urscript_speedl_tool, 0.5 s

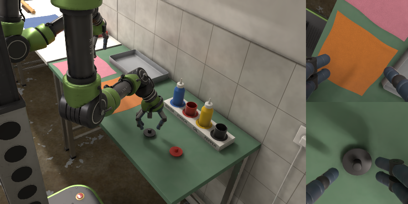R 49 794 904, 0 100 0, -100 0 4, 53, tips 0 -36 146, 12 34 147, -12 34 146. L -212 623 1229, 0 100 0, 46 0 89, 77, tips 0 48 146, 12 -47 147, -12 -47 147. Base. Camera 845, 5 59 80, 100 -8 0

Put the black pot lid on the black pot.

speedl(in_tool([-0.001, -0.003, 0.018, 0.00, 0.00, 0.00]), a=5) # right
rq_move(195) # right
set_thumb([0.000, 0.020, 0.000]) # right
set_index([0.000, -0.016, 0.000]) # right
set_middle([0.000, -0.016, 0.000]) # right
speedl(in_tool([0.000, 0.000, 0.000, 0.00, 0.00, 0.00]), a=5) # left
rq_move(97) # left
set_thumb([0.000, 0.000, 0.000]) # left
set_index([0.000, 0.000, 0.000]) # left
set_middle([0.000, 0.000, 0.000]) # left
set_base([0.000, 0.000, 0.000])
